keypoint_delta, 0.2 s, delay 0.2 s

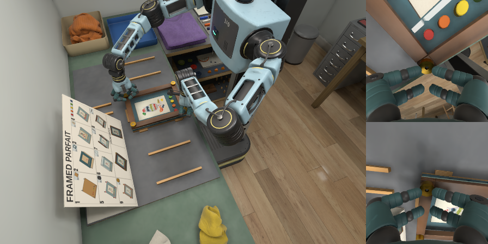R -287 801 656, 3 100 -8, 89 0 45, 15, tips 19 -15 109, 19 16 108, -19 13 108, -19 -12 108. L 25 801 579, 9 100 -3, 31 0 95, 15, tips 19 15 108, 19 -16 108, -19 -12 107, -19 12 107. Base. Camera 1636, 0 84 54, 100 1 0

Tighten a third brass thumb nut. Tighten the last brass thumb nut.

R490504500495499530465499475t500502500i500496499m500499500r500501500 L491503494495501453476501513t500498500i500504499m500500500r500500500 B500500500
